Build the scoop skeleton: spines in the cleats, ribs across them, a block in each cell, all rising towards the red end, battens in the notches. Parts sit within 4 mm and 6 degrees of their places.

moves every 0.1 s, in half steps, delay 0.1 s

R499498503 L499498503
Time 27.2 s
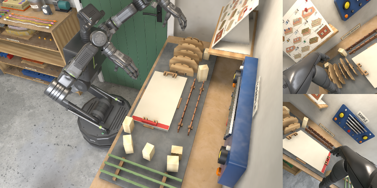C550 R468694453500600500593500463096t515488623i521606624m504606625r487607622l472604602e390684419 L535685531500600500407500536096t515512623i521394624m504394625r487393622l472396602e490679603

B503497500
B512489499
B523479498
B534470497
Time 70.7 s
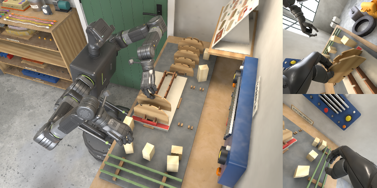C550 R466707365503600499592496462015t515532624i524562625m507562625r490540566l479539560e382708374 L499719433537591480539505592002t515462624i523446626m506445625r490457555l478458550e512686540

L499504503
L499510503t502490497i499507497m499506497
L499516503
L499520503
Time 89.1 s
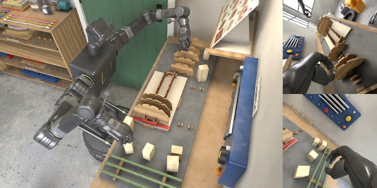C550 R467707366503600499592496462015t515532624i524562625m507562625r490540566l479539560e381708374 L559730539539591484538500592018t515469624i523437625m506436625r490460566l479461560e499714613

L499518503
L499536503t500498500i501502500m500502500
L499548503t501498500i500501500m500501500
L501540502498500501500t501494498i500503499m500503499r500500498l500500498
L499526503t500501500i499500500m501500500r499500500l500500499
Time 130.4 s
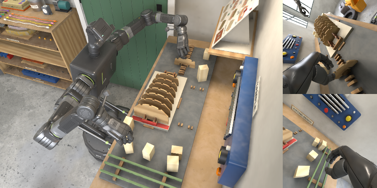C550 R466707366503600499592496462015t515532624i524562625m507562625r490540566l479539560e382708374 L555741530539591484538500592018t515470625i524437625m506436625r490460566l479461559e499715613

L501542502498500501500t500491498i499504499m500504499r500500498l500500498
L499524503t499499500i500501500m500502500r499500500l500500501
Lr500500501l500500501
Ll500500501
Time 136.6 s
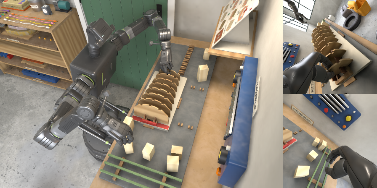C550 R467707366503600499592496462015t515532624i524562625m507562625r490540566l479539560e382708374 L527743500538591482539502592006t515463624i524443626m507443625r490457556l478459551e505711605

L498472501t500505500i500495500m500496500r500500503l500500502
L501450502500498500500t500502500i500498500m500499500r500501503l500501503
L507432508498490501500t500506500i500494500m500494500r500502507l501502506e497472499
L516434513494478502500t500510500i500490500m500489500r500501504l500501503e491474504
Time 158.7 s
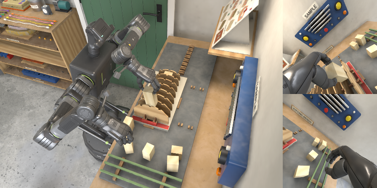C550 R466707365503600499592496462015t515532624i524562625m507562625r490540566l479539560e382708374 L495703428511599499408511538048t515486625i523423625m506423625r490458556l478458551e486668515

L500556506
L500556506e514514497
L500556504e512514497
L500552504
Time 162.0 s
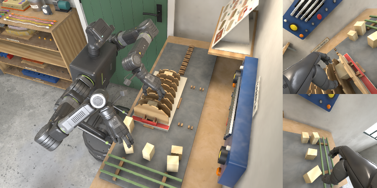C550 R465719374506600501552498415067t515506624i524588625m507588625r490540566l479539560e383709373 L501719435500600504408499538062t515492624i524415626m507415626r490460563l479461556e498677518

R498526522504540499500 L538486612r500500502l500500502e540496605
R497526520503540497500 L539488614e534500607
R495524519503540497500 L537486614l500500501e527502610
R495524519502538499500 L538486616e521508610
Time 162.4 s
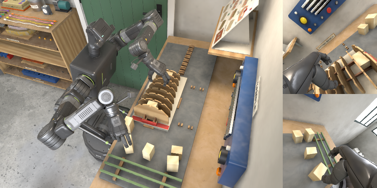C550 R465725378508600501527498404067t515506624i524588625m507588625r490540566l479539560e387707373 L509716457500600503408499538062t515492624i524415626m507415626r490460566l479461559e505676539

R496524517502530499500e518490501 L537488614e516514610
R498524512502520499500 L539488614e510520610
R499514507 L539488614e503522609
L537488614e497528611
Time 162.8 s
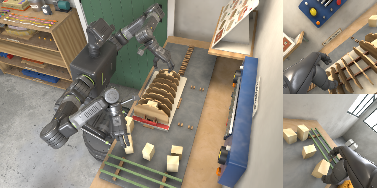C550 R465730380509600500508500400067t515506624i524588625m507588625r490540566l479539560e390705373 L517714479500600503408499538062t515492624i524415626m507415626r490460566l479461559e509678561

L537486614e490530605
L537488614e484534601
L539488614e479536597
L538488612e473538595
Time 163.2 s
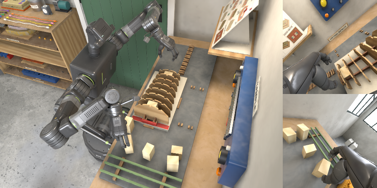C550 R465731380509600501508500400067t515506624i524588625m507588625r490540566l479539560e390705373 L525712501500600503408499538062t515492624i524415626m507415626r490460566l479461559e508684583

L539488614e469542590
L537488614e467546584
L537488614e463542575
L539486614
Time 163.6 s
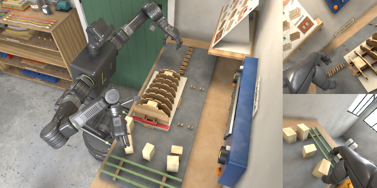C550 R465731380509600501508500400067t515506624i524588625m507588625r490540566l479539560e390705373 L533710523500600503408498538062t515492624i524415626m507415626r490460566l479461559e502692601

R498498501 L539488614
L536488613
L536488611
L535488602
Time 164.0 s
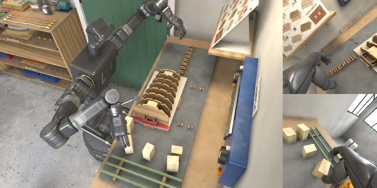C550 R465731380509600501508500400067t515506624i524588625m507588625r490540566l479539560e390705373 L541708545500600503408498538062t515492624i524415626m507415626r490460566l479461559e495701613

L526490582
L519492559
L508496531
L503498512
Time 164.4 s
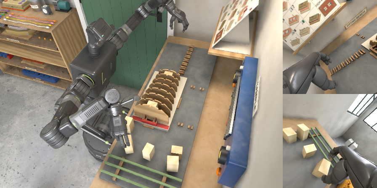C550 R465730381509600501508500400067t515506624i524588625m507588625r490540566l479539560e390705373 L546707560500600503408498538062t515492624i524415626m507415626r490460566l479461559e491706619

hold
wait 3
L497496499
L497496497
hold
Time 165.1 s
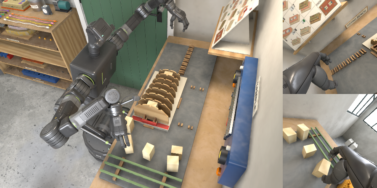C550 R465731381509600501508500400067t515506624i524588625m507588625r490540566l479539560e390705373 L547707560500600504408498538062t515492624i524415626m507415626r490460566l479461559e490706619

hold
hold
R498514501
R498530501t500504500i500497500m500497500
R500538500i500499500m500499500
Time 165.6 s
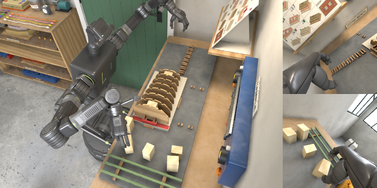C550 R465731381509600501508500400067t515506624i524588625m507588625r490540566l479539560e390705373 L546707560500600504408498538062t515492624i524415626m507415626r490460566l479461559e490706619

R500534500t501508500i500497500m500497500r500500499l500501499
R498520501t500501500i500499500m499500500r500500501l500501500
Rt500504500i500497500m500497500r500501500
Rt500499500r500500501l500500501
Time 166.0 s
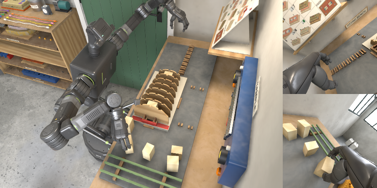C550 R465738381509600501508500400059t515512624i524585625m506586625r490540565l479539559e389708373 L546707560500600504408498538062t515492624i524415626m507415626r490460566l479461559e490706619

R498498501t500502500i500498500
Rt500504500i500495500m500495500
Ri500495500m500495500
Rt500504500i500495500m500495500
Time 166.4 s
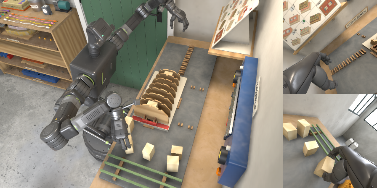C550 R465738381509600501508500400054t515513624i524582625m507583625r490540566l479539560e389708373 L546707560500600504408498538062t515492624i524415626m507415626r490460566l479461559e490706619

Rt500499500i500499500m500495500
Rt500501500i500499500m500499500
Rt500507499i500497499m500498499r500500498l500500499
Rt501512499i499495500m500497499r500500497l501500497
Rt501512499m500496499r500500497
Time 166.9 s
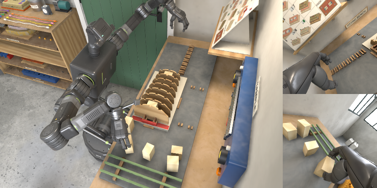C550 R465738381509600501508500400049t515514624i524579625m507579625r490540566l479539560e389708373 L546707560500600504408498538062t515492624i524415626m507415626r490460566l479461559e490706619

Rt501512499i499494500m500494499r500500497l501500497
R498494501i500493499r500500497
R501476504r500500497l500500498
R504452509500496500500r500500497l500500498
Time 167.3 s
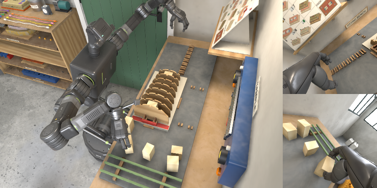C550 R465738381509600501508500400047t515516625i524578626m507579625r490540562l479539556e389708373 L546707560500600504408498538062t515492624i524415626m507415626r490460566l479461559e490706619

R516428528497486499500
R525414546497476499500r500501497l500501498
R533408562497468497500e536440516
R536410569497464497500e530430522
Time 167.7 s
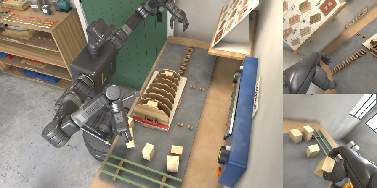C550 R468726385509600500517499401047t515516625i524578625m507578625r491540559l479540554e394702374 L546707560500600504408498538062t515492624i524415626m507415626r490460566l479461559e490706619

R538414573497462497500r499501499l500501498e532430526 Le494494502
R539422575497462497500e536440526
R541430576497460497500e540450525
R542434578497460497500r500501499l500501499e540456525
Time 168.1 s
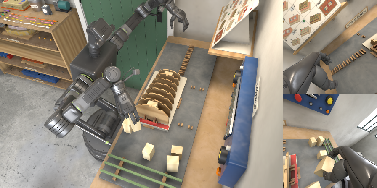C550 R476710399510599500540496409047t515516625i524578625m507578625r490541557l478541551e401689378 L546706560500600504408498538062t515492624i524415626m507415626r490460566l479461559e490705619

R542442578497458497500e541460527 L497498499
R542452578499460496500e538466526
R541466576498460494500
R541480576496460495500
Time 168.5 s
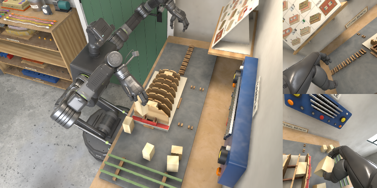C550 R485698415512599501564493423047t515516625i524578625m507578625r490542556l478542551e409681383 L546707560500600504408498538062t515492624i524415626m507415626r490460566l479461559e490705619

R541494576497458497500
R541500576497458497500
R541506574499460496500
R536510568499464496500
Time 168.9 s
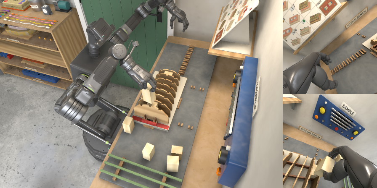C550 R494696430513599502582490444047t515516625i524578625m507578625r490542556l478542551e418678387 L546707560500600504408498538062t515492624i524415626m507415626r490460566l479461559e490705619

R524522549499476496500
R513530527499486498500
R502526510
R498510501502498499500
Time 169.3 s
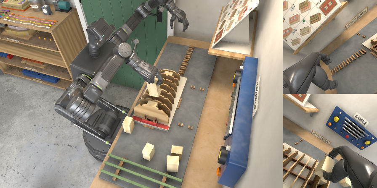C550 R500701440514599503591488460047t515516625i524578625m507578625r490542556l478542551e424679389 L547707560500600504408498538062t515492624i524415626m507415626r490460566l479461559e490705619

hold
hold
hold
hold
hold
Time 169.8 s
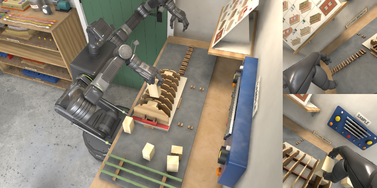C550 R501702441514599503591488461047t515516625i524578625m507578625r490542556l478542551e424680388 L546707560500600504408498538062t515492624i524415626m507415626r490460566l479461559e490705619

R497498497
R496500495
hold
hold
hold
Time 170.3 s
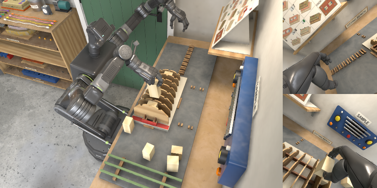C550 R501702440514599504591488461047t515516625i524578625m507578625r490542556l478542551e424680388 L546707560500600504408498538062t515492624i524415626m507415626r490460566l479461559e490705619

R497504497500498500500
R494510496502496499500
R492512490
R491508488
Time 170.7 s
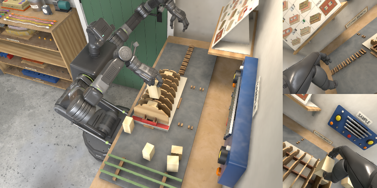C550 R500704440514599504592488462047t515516625i524578625m507578625r490542556l478542551e423681387 L546707560500600504408498538062t515492624i524415626m507415626r490460566l479461559e490705619

R494508491
R497512497
R498526501
R498540501
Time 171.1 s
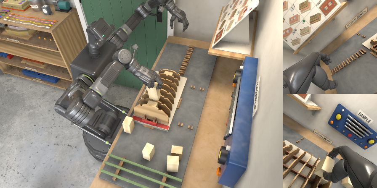C550 R500706439515599504592488462047t515516625i524578625m507578625r490542556l478542551e422683385 L546707560500600504408498538062t515492624i524415626m507415626r490460566l479461559e490705619

R498550501
R498550501
R498550501
R498546501
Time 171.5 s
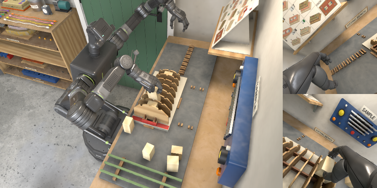C550 R500716439515599504592488462047t515516625i524578625m507578625r490542556l478542551e423687384 L546707560500600504408498538062t515492624i524415626m507415626r490460566l479461559e490705619

R496536500
R496524500
R492512501
R490508502
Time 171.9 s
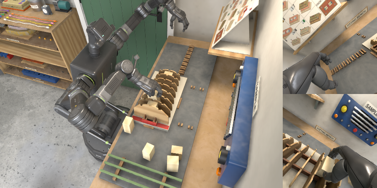C550 R500723439515599505592488462047t515516625i524578625m507578625r490542556l478542551e424690382 L546707560500600504408498538062t515492624i524415626m507415626r490460566l479461559e490705619

R490506502
R496510500
R505518496503500507500
R514528492505500513500
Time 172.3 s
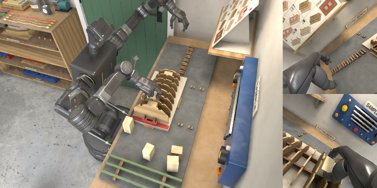C550 R499725440515599504592488462047t515516625i524578625m507578625r490542556l478542551e423691382 L546707560500600504408498538062t515492624i524415626m507415626r490460566l479461559e490705619

R516532491507500517500
R512534493505500513500e510510498
R507528495504500509500
R501518497
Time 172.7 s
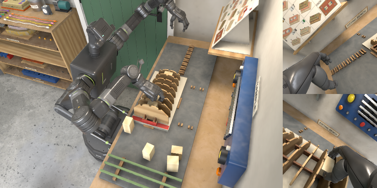C550 R502732438505600508592499462047t515516625i524578625m507578625r490542556l478542551e426693382 L547707560500600504408498538062t515492624i524415626m507415626r490460566l479461559e490705619

R497508499
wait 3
Rt501506500i500497500m500497500
R497496499t501500500i500499500m500499500
Rt500499500i500501500m500501500
R497494499t500499500i500502500m500502500
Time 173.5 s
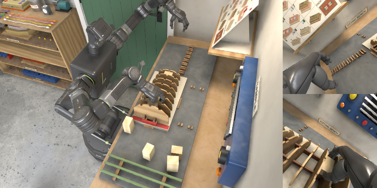C550 R502734438504600509593500462049t516515625i524578626m507579626r490542556l478542551e427694382 L546707560500600504408498538062t515492624i524415626m507415626r490460566l479461559e490705619

Rt500499500i500503500m500503500
R497492499t499500500i500501500m500501500
R497478499t500494500i500505500m500505500r500499502l500499501
R497460499t500492500i500507500m500507500r500497503
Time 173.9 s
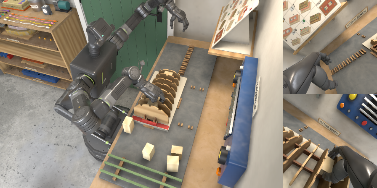C550 R502733438504600509592500462053t515513625i524581626m507581625r490542556l478542551e427694382 L546707560500600504408498538062t515492624i524415626m507415626r490460566l479461559e490705619

R497438499r500499506l501498505
R497422499r500500504l501499503
R497416499r500499503l501499506
R497420499r500500502l500499504e495466515
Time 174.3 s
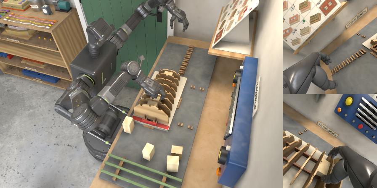C550 R502723438504600509592500462067t515506625i524588626m507588625r490540561l479540555e426690383 L546707560500600504408498538062t515492624i524415626m507415626r490460566l479461559e490705619

R497438499r500500502l500499504
R497454499r500500502
R497476499r500500502
Rr500500502
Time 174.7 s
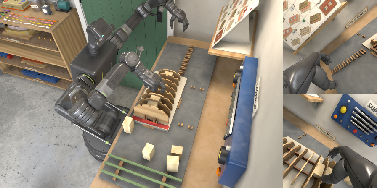C550 R502710438504600509593500462067t515505625i524588626m507588625r490540564l478539559e426684386 L546707560500600504408498538062t515492624i524415626m507415626r490460566l479461559e490705619

hold
hold
R497498499502500499500
R497500503504500500500
R495502509509498501500
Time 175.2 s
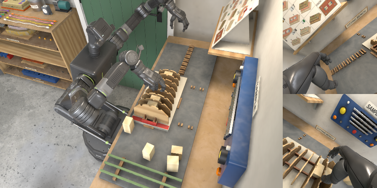C550 R502709438504600509593500462067t515505625i524588626m507588625r490540566l478539560e426684386 L546707560500600504408498538062t515492624i524415626m507415626r490460566l479461559e490705619

R492506518516498502500
R489510526523498504500e495508493
R486512536530500505500e494510491
R483510543537500507500e494514490
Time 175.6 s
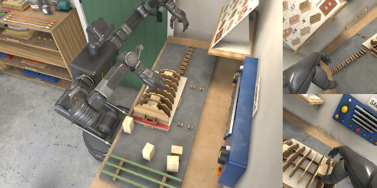C550 R501710442502598519593505463067t515505625i524588626m507588625r490540566l478539560e426686385 L546707560500600504408498538062t515492624i524415626m507415626r490460566l479461559e490705619

R479508549545500510500e493518488
R477504555552500511500e490522485
R473498561560502515500e491530482
R468490565566506519500e491532482
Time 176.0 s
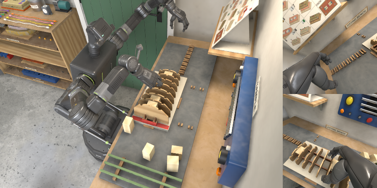C550 R498712453497589546592520467067t515505625i524588626m507588625r490540566l478539560e424689383 L546707560500600504408498538062t515492624i524415626m507415626r490460566l479461559e489705619

R464478566572508523500e488534481
R463464562578510527500e484534481
R463454558582514534500e481536480
R466438548587516540500e479536480
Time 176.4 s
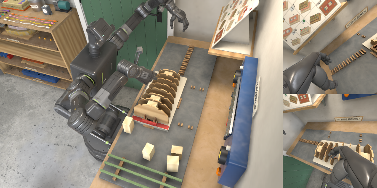C550 R491707467490557581586546478067t515505625i524588626m507588625r490540566l478539560e422695380 L546707560500600504408498538062t515492624i524415626m507415626r490460566l479461559e490705619

R471426535592518547500e477538481
R480418519597522554500e475544480
R489414500599524559500e470546480
R502414478600524566500e467542481
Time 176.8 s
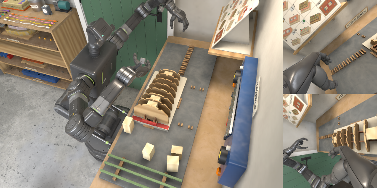C550 R486692476494496600566575507067t515505625i524588626m507588625r490540566l478539560e418702376 L546707560500600504408498538062t515492624i524415626m507415626r490460566l479461559e490705619

R515418457602524571500e468540485
R529426439603524575500e469538487
R544434422603526573500
R559440412600530568500
